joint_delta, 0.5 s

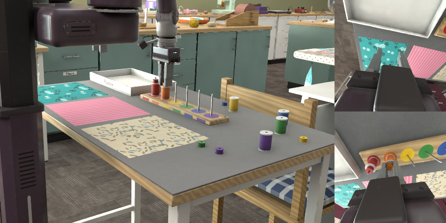R joints -36 69 -8 100 0 19 38, 403 63 75, 0 0 -100, -2 -100 0, 20. L joints 35 24 33 112 0 12 -35, 312 363 160, 0 0 -100, -1 -100 0, 46. Torso joints 814. Base. Camera -456 -1074 378, 58 76 -28, 80 -60 3

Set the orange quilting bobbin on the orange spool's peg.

R501500500499500500499532 B500500500
